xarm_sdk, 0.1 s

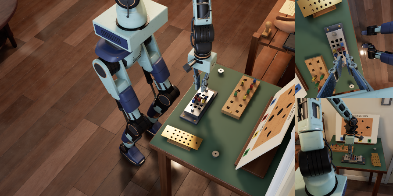R 424 -46 79, 1 1 -100, -99 -11 -1, 15. Base. Camera 919 -888 1163, -45 47 -76, 77 63 -6
arm.set_servo_cartesian([423.5, -45.8, 78.5, -179.4, 0.6, -83.8])
arm.set_gripper_position(92)
base.move(0.0, 0.0, 0.0)

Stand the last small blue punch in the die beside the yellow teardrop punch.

arm.set_servo_cartesian([446.9, -13.0, 94.5, -179.6, 0.5, -83.8])
arm.set_gripper_position(135)
base.move(-0.1, 0.1, 0.0)
